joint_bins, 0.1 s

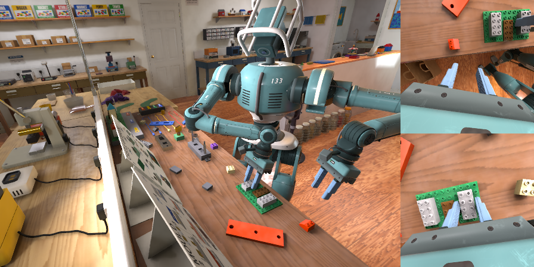R joints 75 -2 -98 100 -120 99 133, 356 64 28, 29 -16 -94, -50 -87 0, 36. L joints 38 88 -45 131 -94 67 -7, 355 300 99, 21 -25 -95, -75 -66 1, 43. Torso joints 439. Base. Camera 983 290 583, -72 -53 -45, -57 82 -6

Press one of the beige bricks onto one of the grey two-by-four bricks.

128 128 128 128 128 128 128 105 128 128 128 128 128 128 128 101 128 128 128 128
